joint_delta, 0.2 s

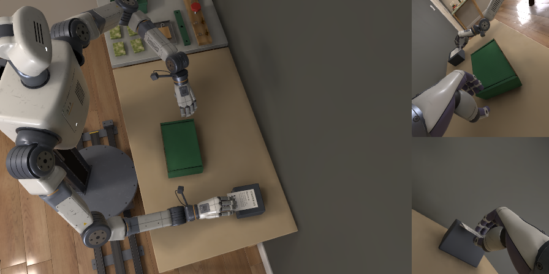R joints 26 25 -47 60 51 30 -12, 697 -177 860, 83 25 -50, 48 15 87, 10, tips 15 35 125, 21 61 126, 4 61 126, -12 61 122, -27 63 109. L joints 28 58 -47 112 74 -54 -27, 451 200 902, 0 0 -100, -44 90 0, 40, tips 15 -19 124, 21 -75 125, 4 -74 126, -12 -75 122, -27 -77 109. Torso joints 781. Base. Camera 523 -508 2268, 3 40 -92, 99 10 8

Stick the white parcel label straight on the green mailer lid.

R500500500500500500500490t500506500i500494500m500494500r500495500l500495500 L500500500500500500500501t500500500i500500499m500500500r500500500l500500500 B500500500
